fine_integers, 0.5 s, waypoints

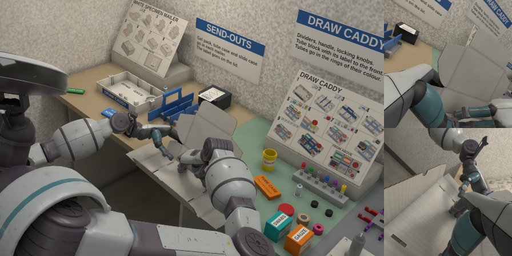R 762 44 868, 25 1 -97, 2 100 2, 119, tips 20 -14 152, 28 130 154, 6 128 154. L 790 168 908, 2 -90 -44, -100 -5 5, 68, tips 21 -16 153, 29 -104 155, 6 -104 154. Base. Camera -224 -779 1963, 63 54 -56, 69 -72 7
76241,4391,86827,254,28887,245,11900,1959,-1397,15163,2837,12954,15351,553,12778,15437,78989,16789,90800,15957,-14722,9386,6779,2127,-1610,15331,2930,-10434,15453,594,-10424,15449,0,0,0

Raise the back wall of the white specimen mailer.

76226,4285,85869,204,28966,118,11900,2165,-1154,15277,2966,12782,15452,545,12889,15432,77617,16164,89146,14036,-17549,13078,6699,2135,-1447,15335,3079,-10168,15445,598,-10149,15454,6,-1,3
